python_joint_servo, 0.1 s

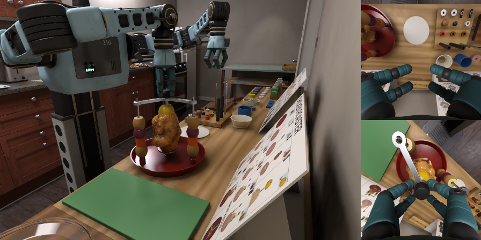R joints 98 10 -84 92 98 -97 -52, 408 41 1049, 0 0 -100, -72 70 0, 23, tips 18 -20 131, 19 20 131, -19 20 131, -19 -20 131. L joints 105 70 -86 105 101 -106 -45, 438 330 1091, 0 -1 -100, -13 99 -1, 28, tips 19 22 109, 19 -22 109, -19 -22 109, -19 22 109. Torso joints 699. Base. Camera 856 -477 1197, -57 75 -34, 80 60 -2
right.servo_j([1.710, 0.175, -1.460, 1.613, 1.712, -1.700, -0.914])
right.gripper.move(0.023)
right.move_thumb(0.018, -0.020, 0.131)
right.move_index(0.019, 0.020, 0.131)
right.move_middle(-0.019, 0.020, 0.131)
right.move_ring(-0.019, -0.020, 0.131)
left.servo_j([1.839, 1.214, -1.495, 1.835, 1.755, -1.856, -0.786])
left.gripper.move(0.028)
left.move_thumb(0.019, 0.022, 0.109)
left.move_index(0.019, -0.022, 0.109)
left.move_middle(-0.019, -0.022, 0.109)
left.move_ring(-0.019, 0.022, 0.109)
torso.move(0.699)
base.move(0.000, 0.000, 0.000)

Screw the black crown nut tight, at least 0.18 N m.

right.servo_j([1.696, 0.174, -1.445, 1.620, 1.691, -1.714, -1.527])
right.gripper.move(0.024)
right.move_ring(-0.019, -0.019, 0.131)
left.servo_j([1.840, 1.213, -1.494, 1.834, 1.755, -1.857, -0.787])
left.move_thumb(0.019, 0.022, 0.108)
left.move_middle(-0.019, -0.022, 0.108)
left.move_ring(-0.019, 0.023, 0.108)
